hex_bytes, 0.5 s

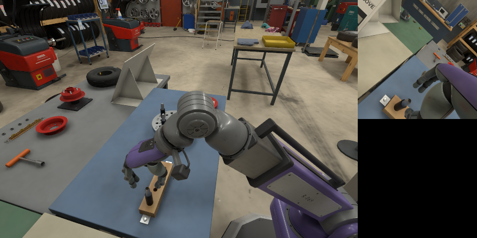R -84 376 256, 0 100 0, -99 0 15, 42, tips 15 19 122, 24 76 123, 6 76 123, -8 31 78, -18 32 70. Camera 492, -1 59 81, 100 1 0

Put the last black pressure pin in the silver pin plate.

8017FDA5C800800800B5C7FD84E8008007BA800800797800800800800800800800
